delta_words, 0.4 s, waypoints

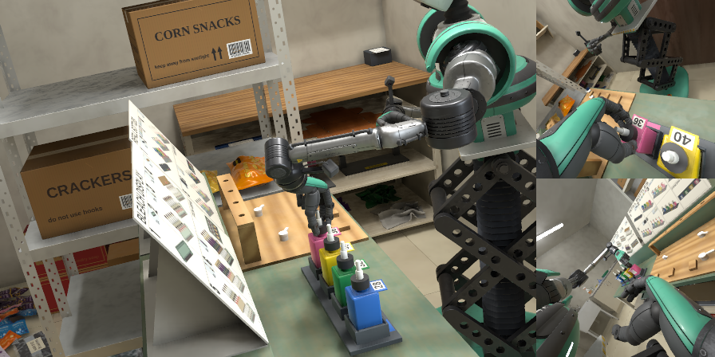R 287 524 1657, 45 1 -89, -89 1 -45, 51, tips 15 14 124, 24 80 126, 6 80 125, -10 40 66, -21 39 60. L 12 580 1245, -1 100 1, -48 0 -88, 28, tips 16 -24 124, 25 -66 125, 6 -68 126, -10 -43 56, -22 -41 51. Base. Camera 707, -6 34 94, 99 17 0

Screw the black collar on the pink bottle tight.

R right 0 close 1t500500500i500500500m499499500r500500500l500500500 L right 3 down 1 away 1 tipnear 1 ccw 37 open 19t500509500i499489500m500489500r500501504l500501503 B500500500
